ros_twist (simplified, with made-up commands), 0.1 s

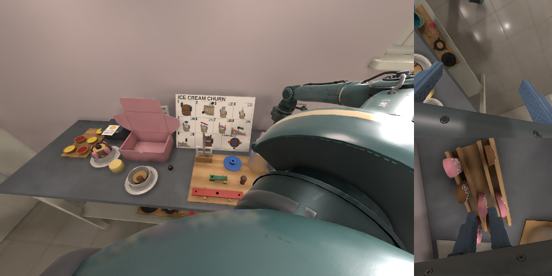R 234 -684 101, -1 0 -100, -86 51 1, 17. L 300 230 386, 0 0 -100, 0 100 0, 110. Base. Head -43 45. Camera 89 -56 581, 52 -49 -70, -69 -73 0

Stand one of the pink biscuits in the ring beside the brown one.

right_twist: {linear: {x: 0.000, y: -0.001, z: -0.074}, angular: {x: 0.00, y: 0.00, z: 0.00}}
right_gripper: {position: 0.017}
left_twist: {linear: {x: 0.000, y: 0.000, z: 0.000}, angular: {x: 0.00, y: 0.00, z: 0.00}}
left_gripper: {position: 0.110}
cmd_vel: {linear: {x: 0.000, y: 0.000}, angular: {z: 0.00}}
head: {pan: 0.00, tilt: 0.00}
